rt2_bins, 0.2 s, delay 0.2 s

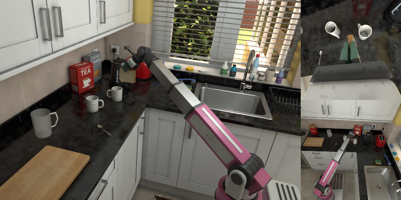R 735 -402 289, 70 -8 -71, -11 -99 0, 4. Camera 200 1023 822, 21 -87 -45, -96 -27 6

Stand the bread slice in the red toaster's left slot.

0 122 91 130 128 128 128 238
